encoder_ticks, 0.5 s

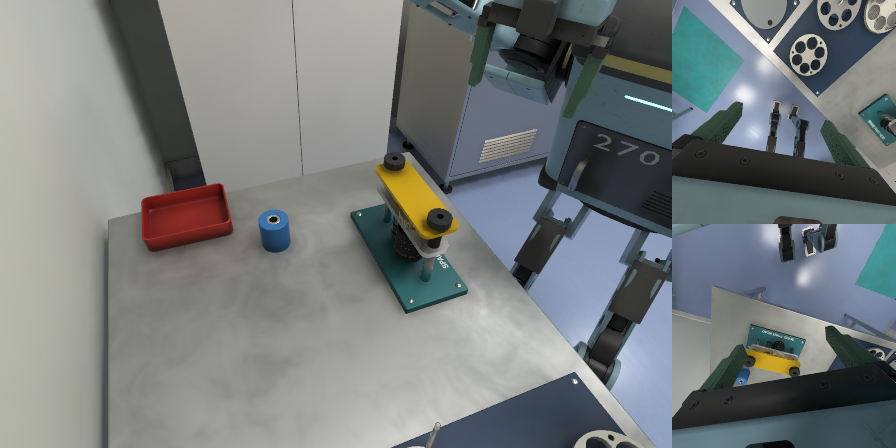R joints 156 47 -81 126 -49 102 -94, 316 -183 238, 0 0 -100, 0 100 0, 110. L joints 151 30 -95 95 -63 98 -114, 483 130 216, 0 0 -100, 0 -100 0, 110. Torso joints 364. Base. Camera 837 -53 491, -55 -44 -71, -63 77 1
3818,2587,1129,3484,1491,3212,973,110,3766,2392,966,3128,1336,3165,746,110,364,0,0,2048

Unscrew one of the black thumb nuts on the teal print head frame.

3831,2597,1109,3480,1489,3210,1083,70,3766,2392,966,3128,1336,3165,746,110,364,0,0,2048
